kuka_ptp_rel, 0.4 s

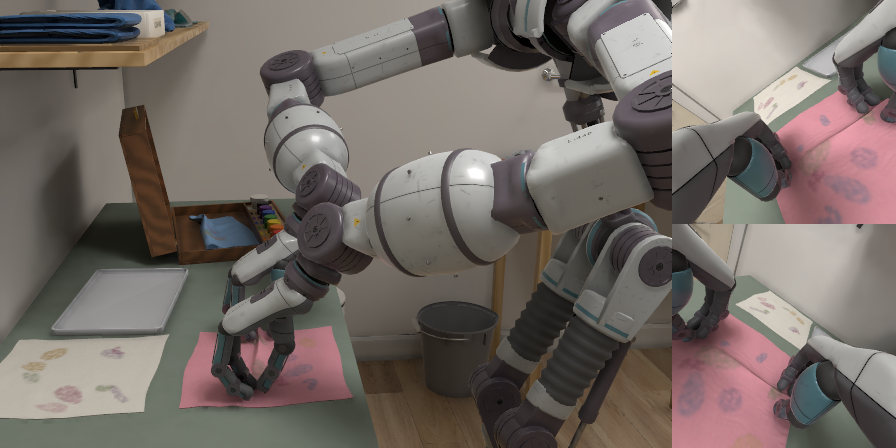R joints 94 8 -108 101 32 -82 106, 591 199 22, 0 0 -100, 100 1 0, 17, tips 21 40 153, 30 77 155, 6 77 154. L joints 63 76 -73 115 34 -43 56, 597 386 22, -1 0 -100, -100 8 1, 0, tips 23 -52 150, 30 -71 152, 6 -75 153. Torso joints 498. Base. Camera 591 1367 553, -10 -95 -29, -99 11 0

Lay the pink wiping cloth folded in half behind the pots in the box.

R: PTP_REL {A1 0.00, A2 -0.07, A3 0.17, A4 0.55, A5 0.05, A6 -0.61, A7 0.18}
R: GRIP(22.0)
R: SET_thumb({thumb_x -0.1, thumb_y -0.6, thumb_z -0.6})
R: SET_index({index_x 0.0, index_y 1.0, index_z -0.2})
R: SET_middle({middle_x 0.0, middle_y 1.3, middle_z -0.4})
L: PTP_REL {A1 -0.36, A2 0.65, A3 0.10, A4 0.79, A5 -0.30, A6 0.03, A7 0.42}
L: GRIP(23.8)
L: SET_thumb({thumb_x -1.4, thumb_y 17.2, thumb_z 3.1})
L: SET_index({index_x 0.0, index_y -9.6, index_z 2.2})
L: SET_middle({middle_x 0.0, middle_y -5.5, middle_z 1.3})
